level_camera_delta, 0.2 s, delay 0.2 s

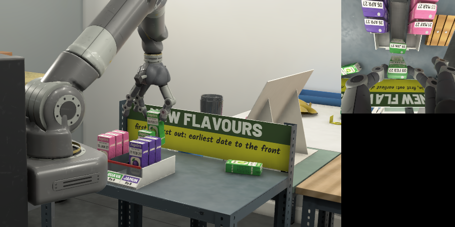R -45 374 1862, 3 99 10, -84 -2 54, 43, tips 0 -37 176, 30 95 176, 0 30 178, -30 95 176. Base. Camera 560, 1 20 98, 100 -3 0

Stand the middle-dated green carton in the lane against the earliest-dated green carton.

R497519495483506512485t500521494i500500500m500471489r500500501 B500500500
